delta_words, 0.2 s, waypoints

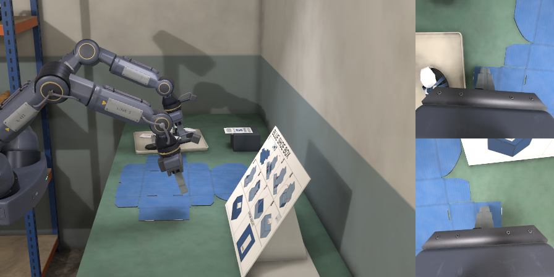R -71 637 1468, 30 95 2, 6 0 -100, 0. L -91 636 1963, 31 95 2, 7 0 -100, 0. Base. Camera 1517, 0 31 95, 100 0 0

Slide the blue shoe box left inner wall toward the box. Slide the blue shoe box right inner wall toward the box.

R right 28 down 22 near 11 tipright 2 L right 18 down 22 near 7 tipright 2 B500500500
